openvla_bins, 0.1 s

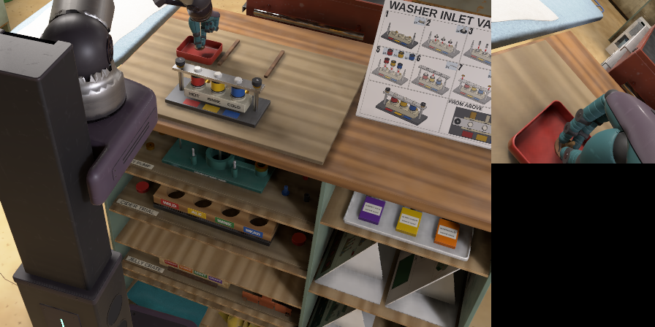R -130 -341 1713, -3 73 69, 10 -68 73, 2, tips 15 38 124, 24 55 126, 6 56 125, -10 43 56, -22 42 51. Base. Camera 1856, 3 -73 -68

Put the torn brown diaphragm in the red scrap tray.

128 129 129 128 128 128 0 128 128 128 128 128 128 128 128 128 128 128 128 128 128 128 128 128 128
